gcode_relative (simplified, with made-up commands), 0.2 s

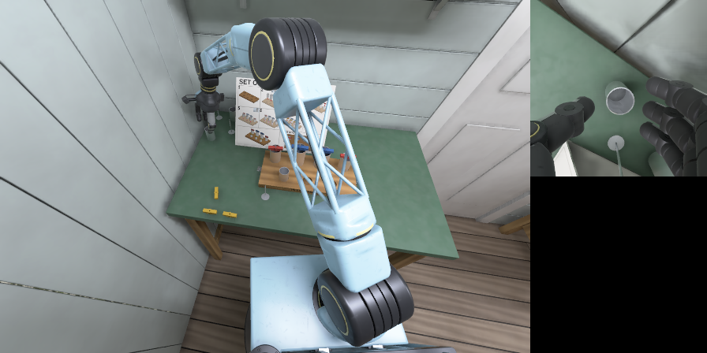R 800 427 79, 3 22 -97, 94 33 11, 55, tips 0 -40 176, 30 39 178, 0 38 178, -30 38 178. Base. Camera 13 200 745, 58 -3 -82, -5 -100 0

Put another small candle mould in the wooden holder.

G91 G1 X3.9 Y2.5 Z-3.2 A0.0 B0.0 C0.0 S55.3
